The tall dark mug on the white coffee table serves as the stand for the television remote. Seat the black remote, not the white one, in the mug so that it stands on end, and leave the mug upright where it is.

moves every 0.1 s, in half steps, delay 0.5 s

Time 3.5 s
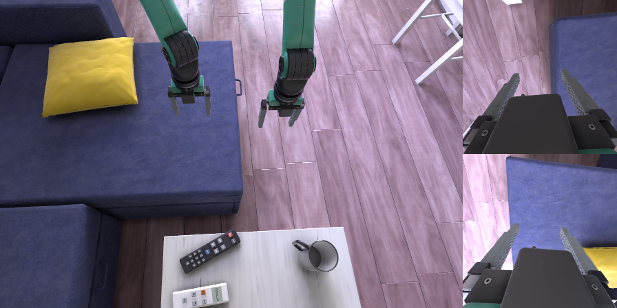C566 R473669357500600500400500494080e450565393 L535669348500600500400500494080e533562389

hold
B500501497
B499502490
B498504479
B497506467
B497508456
B496510447
B495512438
B494513431
B494514425
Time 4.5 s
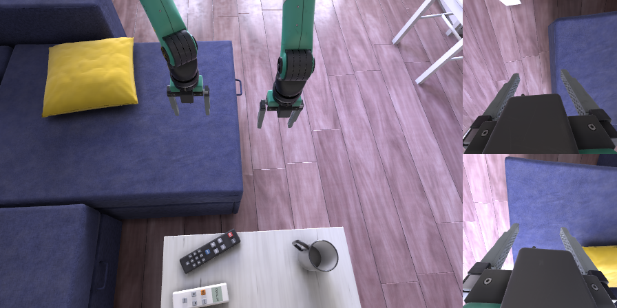C566 R472669358500600500400500497080e450565395 L534669347500600500400500497080e532562388

B494515420
B494516417
B494516415
B494516415
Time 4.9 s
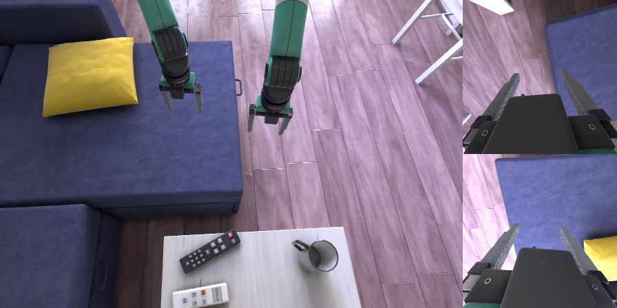C566 R466669361500600500401500511080e449565401 L526669342500600500401500511080e530562382

B494516416
B494515419
B495514424
B495513429
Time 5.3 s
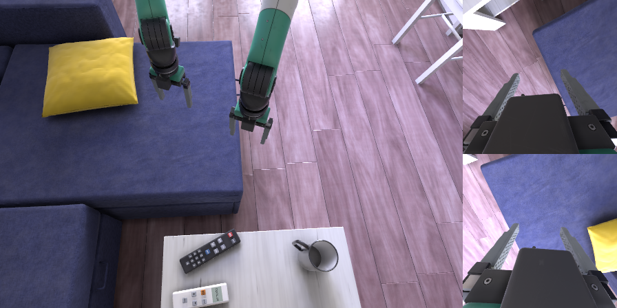C566 R458669369500600500405500533080e451565411 L512669337500600500406500533080e525562375

B495512436
B495511445
B496509455
B497507464
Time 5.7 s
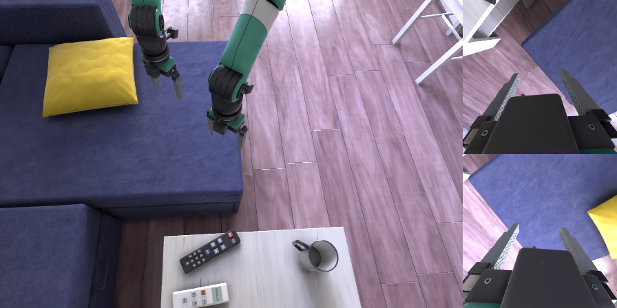C566 R452669378500600500416500554080e454565421 L497669335500600500416500554080e519562369

B498504475
B499502486
hold
hold
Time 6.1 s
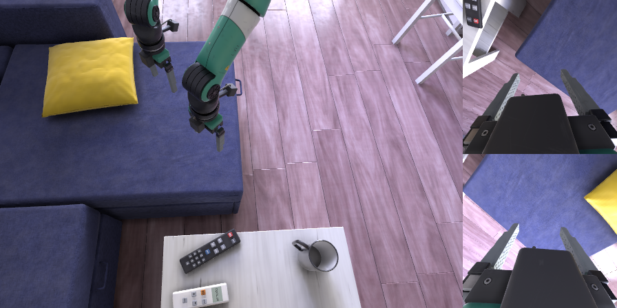C566 R449669387500600500427500569080e459565428 L485669335500600500428500569080e512562365

hold
hold
R497498494 L499506486492500503494
R497494486497500500500 L500512473482500508500
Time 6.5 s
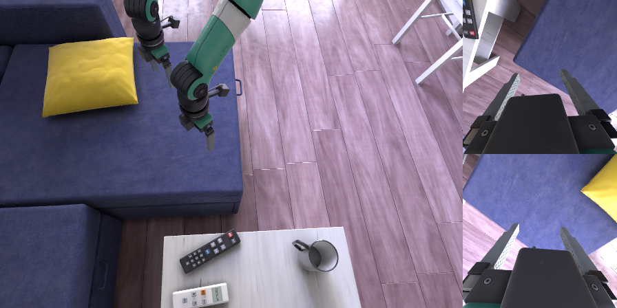C566 R448669390500600500433500574080e461565431 L480669336500600500433500574080e509562363

R490486472493500502500 L501518455469502513500
R487480458489500503500 L503518443461502516500
R482472443485500505500 L504516439456502519500
R476464429483500506500 L507512436453502522500
R474458422480500507500 L508504437456504525500
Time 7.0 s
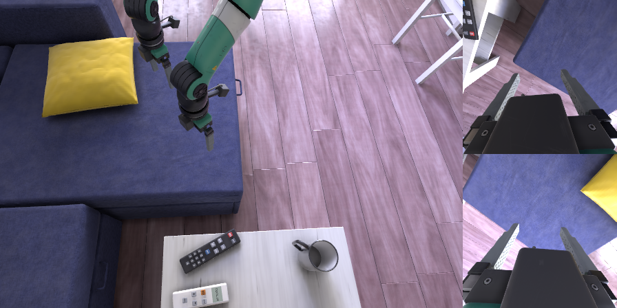C566 R448669390500600500433500574080e461565431 L479669336500600499433500574080e510562363

R472454418480500507500 L511496437456504527500
R472450418479500508500 L513486439460506532500
R474448419479500508500 L516478441463510534500
R475446420479500508500 L520466437465512536500
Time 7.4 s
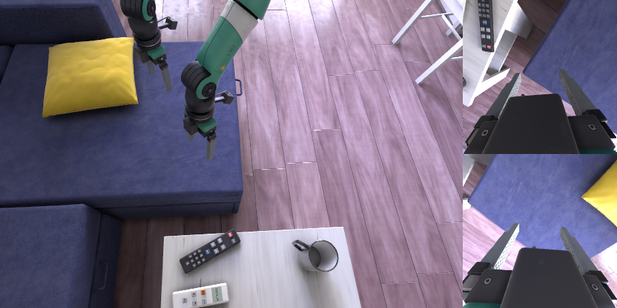C566 R446666384499600495433503574080e461564430 L480672328492598481433509574074e513565366

R475444423480500507500 L524456432466512534500
R477448430480500507500 L524450432472510531500e545508495
R479452440482500505500 L523448437480510525500e542506495
R482456446485500505500 L520450442487510520500
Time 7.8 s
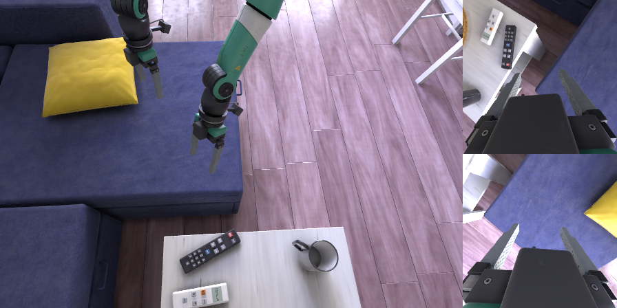C566 R441659371495599484433508573080e460563428 L482672317478588458433517572074e519567369

R482454446485500505500 L519448444494510516500
R482450443485500505500 L519446441496510513500
R482448446483500506500 L520440440502512510500
R482446446483500506500 L526434439506512505500
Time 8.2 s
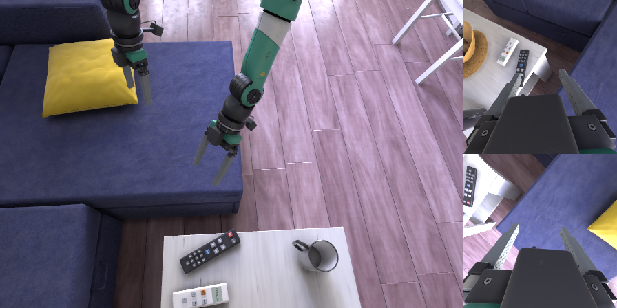C566 R437650359491596473432514572080e459561425 L485666307459573445434518573074e526568367

R482444446483500506500 L527424435511512502500
R480438441482500505500 L532412435515512498500
R479434440480500507500 L535400435517512494500
R480428439480500507500 L540390436519512491500
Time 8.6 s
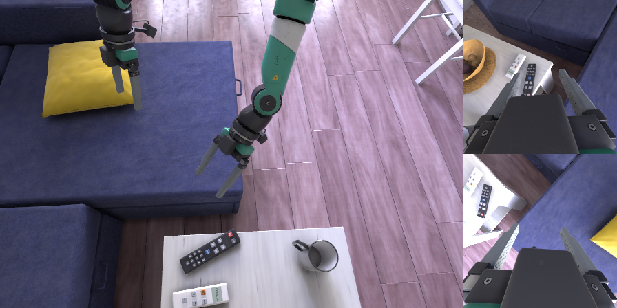C566 R434643349489593465432518571080e459560424 L487657297448564444437515576074e532569367

R480428441480500507500 L541384440519510488500
R485434448482500505500 L540380444521508486500
R487444458485500505500 L535384450519508488500
R489460471487500505500 L528404461517506491500
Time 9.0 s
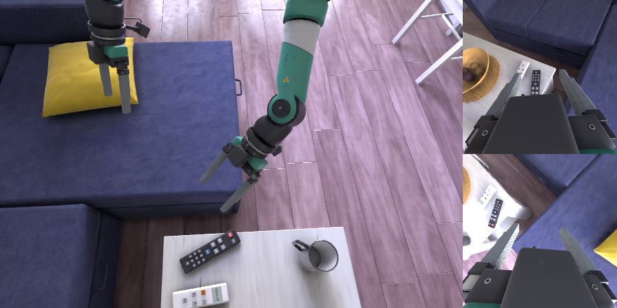C566 R431634340486589456431523569080e458559422 L491645287442565451442510581074e535569365

R493472480 L517430472512506492500
R495486490 L508460485
R498494496 L503482494
hold
